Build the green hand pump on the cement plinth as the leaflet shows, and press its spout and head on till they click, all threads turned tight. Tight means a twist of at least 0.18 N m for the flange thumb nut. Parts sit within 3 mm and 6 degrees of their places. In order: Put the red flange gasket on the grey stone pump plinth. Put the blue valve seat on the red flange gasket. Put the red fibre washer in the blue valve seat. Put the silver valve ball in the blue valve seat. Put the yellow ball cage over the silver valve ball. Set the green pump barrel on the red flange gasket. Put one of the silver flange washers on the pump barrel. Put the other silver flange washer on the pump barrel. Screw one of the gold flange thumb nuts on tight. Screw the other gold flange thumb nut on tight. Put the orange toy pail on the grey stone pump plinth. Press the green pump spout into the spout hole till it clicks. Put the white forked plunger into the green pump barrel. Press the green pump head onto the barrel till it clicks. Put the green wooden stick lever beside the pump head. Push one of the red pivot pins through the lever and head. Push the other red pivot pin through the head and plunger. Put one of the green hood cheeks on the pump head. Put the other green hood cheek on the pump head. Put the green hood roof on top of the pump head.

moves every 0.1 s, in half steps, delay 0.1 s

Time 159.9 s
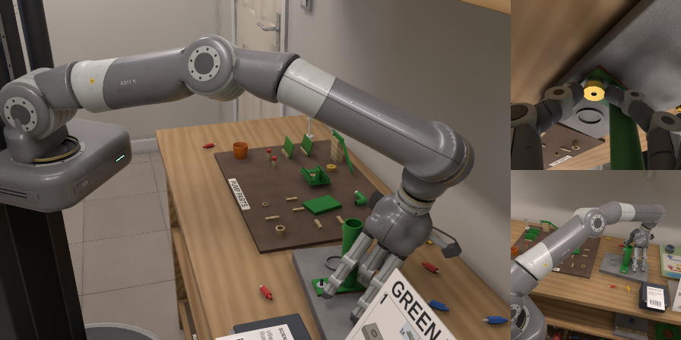C528 R554654446480595522434504425023t500474675i530611668m500520677r470610668e483568477

Rt500501499
hold
R500500500500492500500
R502502502497456503500m500502500
R503502505493418504500
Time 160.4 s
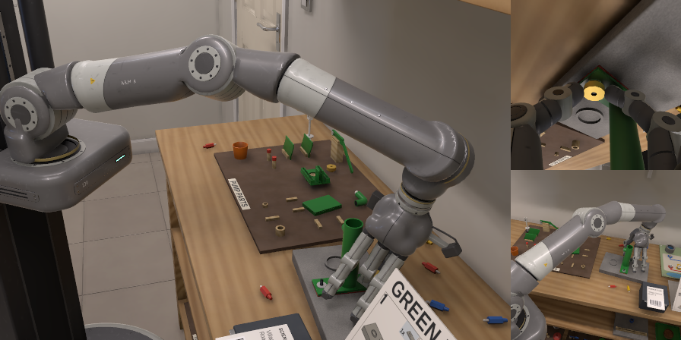C528 R554654446479596521439503421023t500474675i530612667m500520677r470611668e484570477

R504502507492400502500m500501500
R501500506496404501500t500498501i500513490m500504502r500514489
R501500504500440502500t500507499i500510492m500488497r500511491
R500502500500480502500t500517494i500502498m500473489r500504496
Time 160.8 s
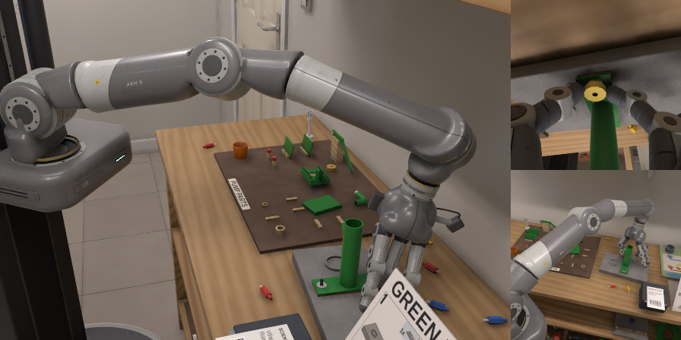C528 R555654447471596499503499400026t500473675i530617663m500523677r470617664e485569484

Rt500526489i500493505m500462480r500495504
R498500502500508500500t500522491i500492506m500467484r500492506
R498500500500546500500t500524490i500492506m500464481r500492506
R499500496502586498500t500520492i500492505m500469485r500492505
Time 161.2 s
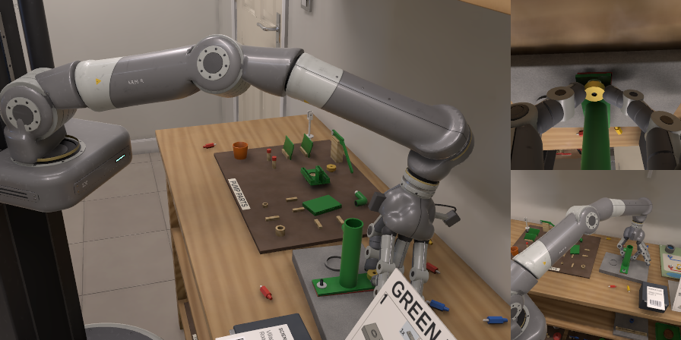C528 R555654446470595499500499400018t500477674i530614666m500518676r470614665e485571483

R497500495502604498500t500521491i500492505m500468484r500492505
R497500495500602500500t500517493i500495503m500474488r500495503
R497500497500564500500t500506498i500502499m500490497r500501499
R500500498500522500500t500499500i500505497m500501500r500505497
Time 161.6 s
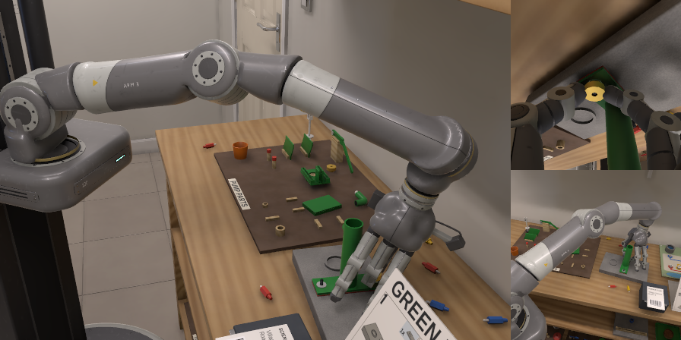C528 R554654446477596519434499425018t500477674i530606671m500518676r470606670e484569478

Rt500498500m500502500
hold
hold
hold
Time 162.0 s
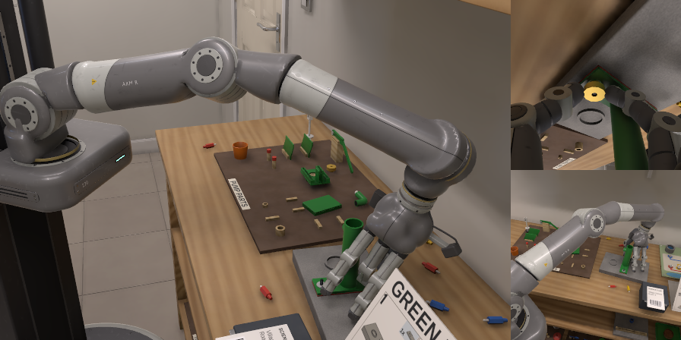C528 R554654446478596519431499427023t500474675i530611668m500520676r470612667e484569478

hold
R500500500502462500500
R502500502502426500500
R503500503500414500500t500501499
R501500504500414500500
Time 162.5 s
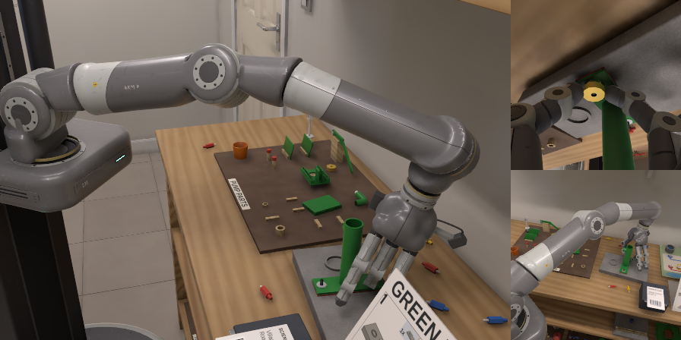C528 R555654446472596509469500405024t500474675i530611668m500520676r470612667e485572480

R501500504500414500500t500502499
R501500504500420500500t500502500i500513490m500498500r500512490
R501500504500450500500t500511497i500508494m500483494r500507495
Rt500520493i500499500m500469486r500499501
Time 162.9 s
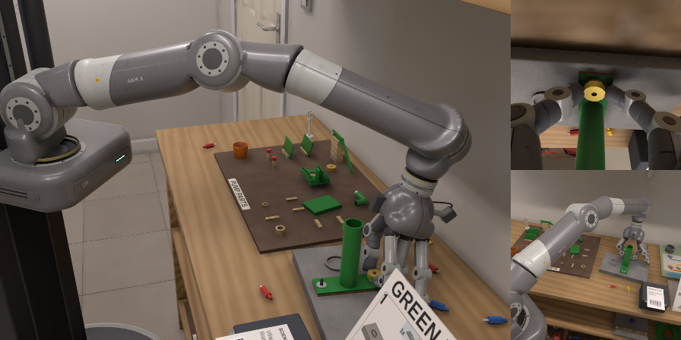C528 R555654446472596493523500403021t500475674i530619662m500519676r470619662e485566486

Rt500523491i500492506m500465482r500492506
R500500500500508500500i500492506m500468484
R500500498500544500500t500519493i500492505m500472487r500492505
R499500494500584500500t500514496i500492505m500480492r500492505
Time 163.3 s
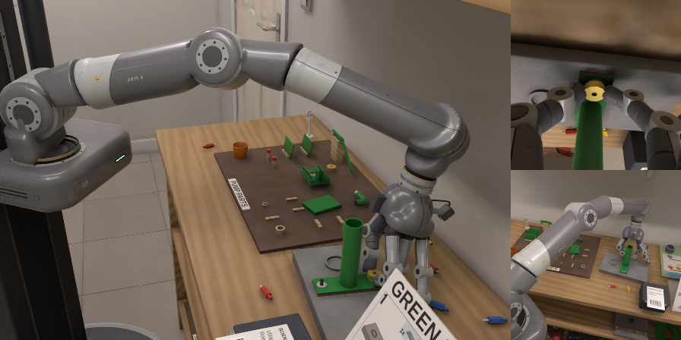C528 R555654446471596497510500401018t500477674i530610668m500518676r470611668e485568485

R497500495500602500500t500510497i500492505m500484494r500492505
R497500495500596500500t500509497i500495503m500486495r500495503
R497500497500560500500t500503499i500501499m500495499r500502499
Rt500500499i500505497m500501500r500505497
